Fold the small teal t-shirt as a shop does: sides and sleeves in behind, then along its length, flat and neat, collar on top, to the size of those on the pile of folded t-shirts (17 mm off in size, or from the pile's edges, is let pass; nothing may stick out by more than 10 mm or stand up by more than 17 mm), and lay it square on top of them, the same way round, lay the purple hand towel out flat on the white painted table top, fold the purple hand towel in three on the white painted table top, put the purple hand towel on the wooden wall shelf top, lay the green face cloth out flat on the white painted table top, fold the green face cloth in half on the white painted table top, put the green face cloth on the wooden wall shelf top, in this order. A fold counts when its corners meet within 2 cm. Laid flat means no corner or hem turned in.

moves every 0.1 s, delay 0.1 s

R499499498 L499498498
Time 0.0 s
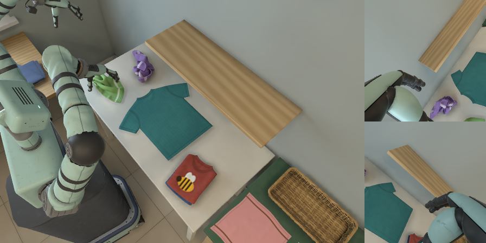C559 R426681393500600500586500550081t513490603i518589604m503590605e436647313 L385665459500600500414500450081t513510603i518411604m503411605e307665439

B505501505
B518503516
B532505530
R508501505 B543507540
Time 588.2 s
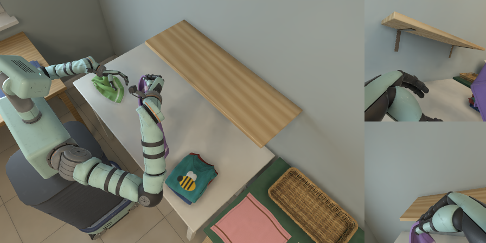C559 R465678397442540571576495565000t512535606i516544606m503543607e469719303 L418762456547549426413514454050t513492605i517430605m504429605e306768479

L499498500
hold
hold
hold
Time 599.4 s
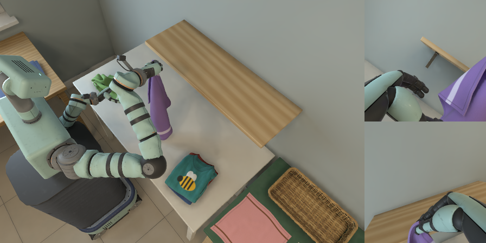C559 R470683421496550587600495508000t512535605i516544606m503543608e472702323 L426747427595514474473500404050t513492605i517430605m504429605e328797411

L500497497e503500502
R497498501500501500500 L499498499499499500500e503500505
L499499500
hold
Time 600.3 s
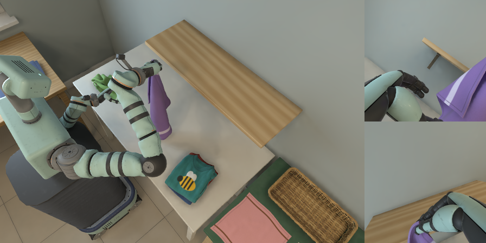C559 R470683421497550587600495506000t512535605i516544606m503543608e472701324 L426746427596514476476499403050t513492605i517430605m504429605e330797412

hold
hold
hold
hold
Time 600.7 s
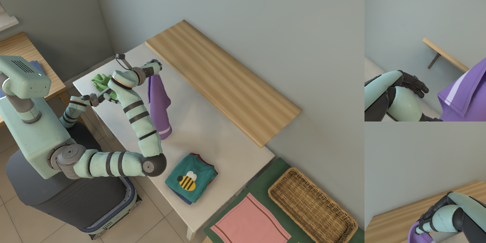C559 R470683422497550587600495506000t512535605i516544606m503543608e472701324 L426746427596514476476499403050t513492605i517430605m504429605e329797412

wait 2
R498498501499500500500
R498498501498500500500
R498498500497500500500
R497497500497499499500
R497497500496499499500
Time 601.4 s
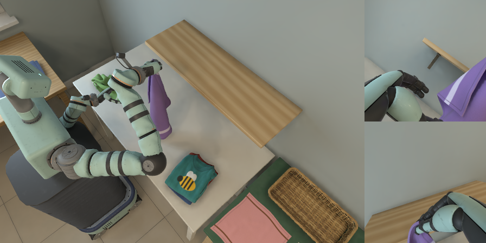C559 R470683422497553585600495507000t512535605i516544606m503543608e472700325 L426746427596514476476499403050t513492605i517430605m504429605e329797412

R498497500494500500500
R498497500492500500500
R497496501491499500500
R497496501490499499500
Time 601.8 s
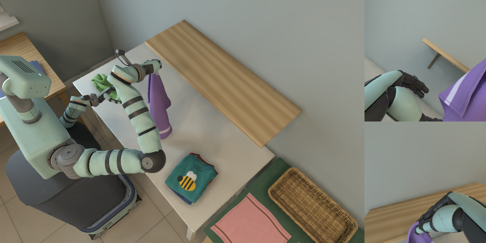C559 R470683422496561579600496508000t512535605i516544606m503543608e472696327 L426746427596514476476499403050t513492605i517430605m504429605e329797412

R498496500489500499500
R498496500488499499500
R497496501487499500500
R497496501486499500500
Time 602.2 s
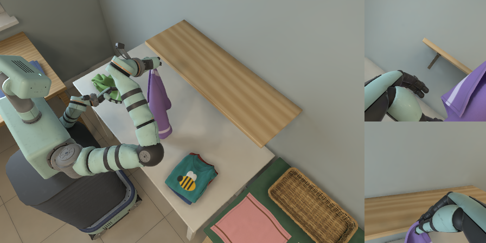C559 R470682422496574567599496510000t512535605i516544606m503543608e470690332 L426746427596514476476499403050t513492605i517430605m504429605e329797412

R497496501486499499500
R497496501487499499500
R498496501488499499500
R498496500490500499500
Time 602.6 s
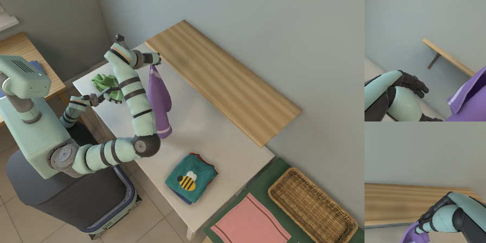C559 R469682422495586551599498513000t512535605i516544606m503543608e467684337 L426746427596514476476499403050t513492605i517430605m504429605e329797412

R498497500491500500500
R498497500492499500500
R498497500494499499500
R497497501495500499500
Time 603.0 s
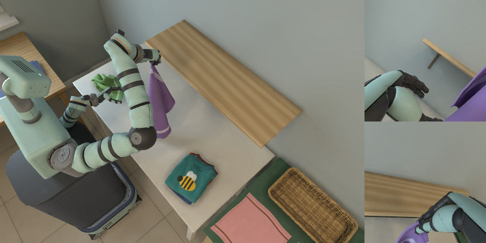C559 R469681421495592539599499514000t512536605i516544606m503543608e465680340 L426746427596514476476499403050t513492605i517430605m504429605e329797412

R498498501496500500500
R498498500497500500500
hold
hold
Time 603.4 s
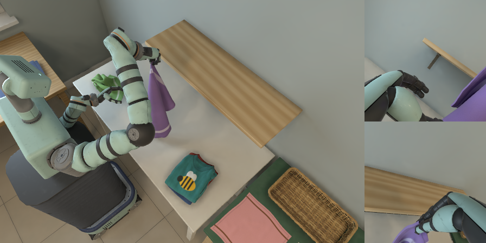C559 R469681421495594534599500514000t512536605i516544606m503543608e464678341 L426746427596514476476499403050t513492605i517430605m504429605e329797412

hold
hold
hold
hold
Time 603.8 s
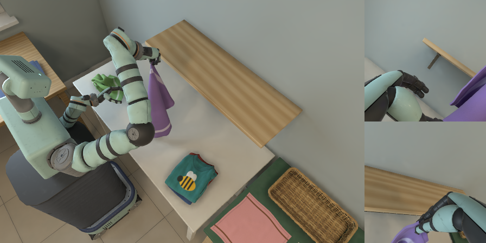C559 R469681421495594534599500514000t512536605i516544606m503543608e464678341 L426746427596514476476499403050t513492605i517430605m504429605e329797412

hold
hold
hold
hold
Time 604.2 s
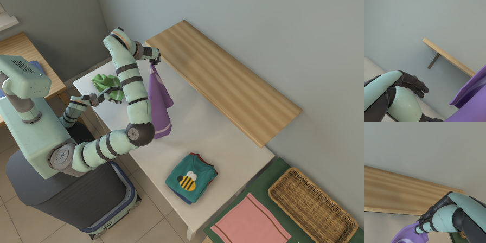C559 R469681421495594534599500514000t512536605i516544606m503543608e464678341 L426746427596514476476499403050t513492605i517430605m504429605e329797412

hold
hold
hold
hold
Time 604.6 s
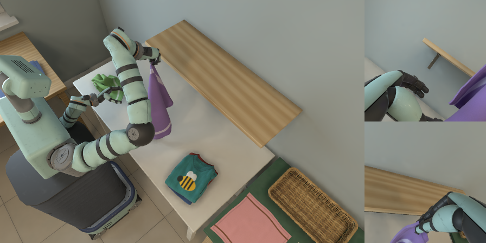C559 R469681421495594534599500514000t512536605i516544606m503543608e464678341 L426746427596514476476499403050t513492605i517430605m504429605e329797412

hold
hold
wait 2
L500499500i500501500
L505499503500499500500t500495500i500505500m500505500e507500510
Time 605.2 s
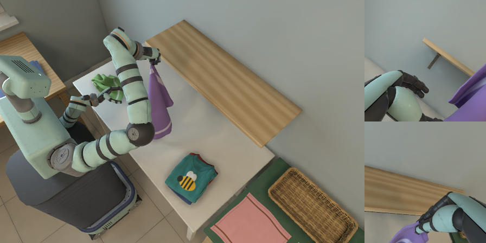C559 R469681421495594534599500514000t512536605i516544606m503543608e464678341 L426747427596514476476499403050t513492605i517430605m504429605e329797412

L511498506e514499520
L518498509501498501500i500505500m500505500e521497526
L524499510501497502500i500501500m500501500e526495530
L527499509501497502500t500493499i500505500m500502500e528492530
